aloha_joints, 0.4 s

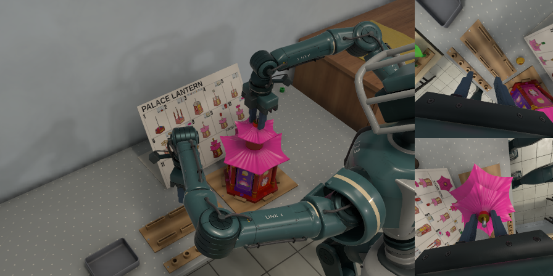R joints 126 -3 -112 73 -48 82 -15, 438 72 270, 0 0 -100, -99 16 0, 30. L joints 116 67 -113 102 100 -89 -120, 441 362 173, 0 0 -100, 46 -89 -1, 47. Torso joints 323. Base. Camera -202 918 1175, 52 -52 -68, -69 -72 2
[2.018, 1.166, -1.976, 1.775, 1.740, -1.551, -2.093, 0.43, 2.203, -0.051, -1.950, 1.282, -0.843, 1.428, -0.263, 0.28, 0.323, 0.000, 0.000, 0.000]

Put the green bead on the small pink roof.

[2.018, 1.166, -1.976, 1.775, 1.740, -1.552, -2.093, 0.43, 2.211, -0.051, -1.943, 1.273, -0.838, 1.441, -0.266, 0.31, 0.323, 0.000, 0.000, 0.000]
